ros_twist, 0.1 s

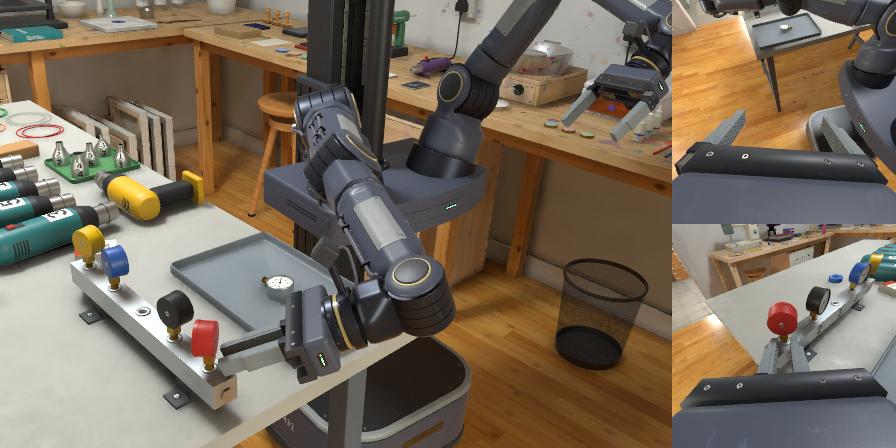R 516 -674 74, -52 -77 -37, -83 56 0, 17. L 463 64 215, -14 -74 -66, -96 27 -11, 110. Camera 1061 -972 545, -70 56 -44, 61 79 5

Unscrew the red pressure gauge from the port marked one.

right_twist: {linear: {x: -0.010, y: -0.022, z: -0.005}, angular: {x: 0.00, y: 0.00, z: 0.00}}
right_gripper: {position: 0.017}
left_twist: {linear: {x: 0.000, y: 0.000, z: 0.000}, angular: {x: 0.00, y: 0.00, z: 0.00}}
left_gripper: {position: 0.110}
